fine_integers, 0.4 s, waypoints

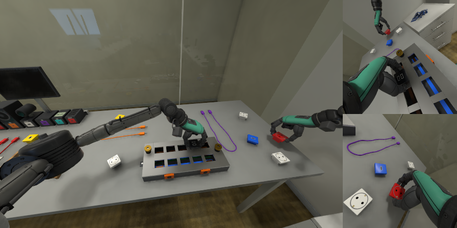R 571 -465 862, -1 0 -100, 85 52 0, 40, tips 16 19 124, 24 74 126, 6 74 125, -10 43 56, -22 42 51. L 488 -54 866, -3 -3 -100, -21 98 -2, 40, tips 15 -21 124, 23 -76 126, 6 -76 125, -10 -43 56, -22 -42 51. Base. Head 5 29. Camera 160 9 1280, 79 8 -61, 9 -100 -1
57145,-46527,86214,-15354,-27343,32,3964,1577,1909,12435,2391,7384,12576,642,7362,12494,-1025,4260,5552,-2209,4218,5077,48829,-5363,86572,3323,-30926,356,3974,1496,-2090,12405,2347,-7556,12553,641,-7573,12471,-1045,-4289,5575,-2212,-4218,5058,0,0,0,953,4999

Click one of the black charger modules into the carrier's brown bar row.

57136,-46534,86230,-15355,-27344,29,2519,1789,4123,11931,2263,6188,12358,600,6396,12217,-1060,4208,5581,-2168,4217,5071,48813,-5355,86008,3328,-30934,349,2531,1623,-4077,11970,2244,-6502,12391,615,-6613,12234,-1067,-4317,5567,-2143,-4135,5126,-7,6,3,953,4999
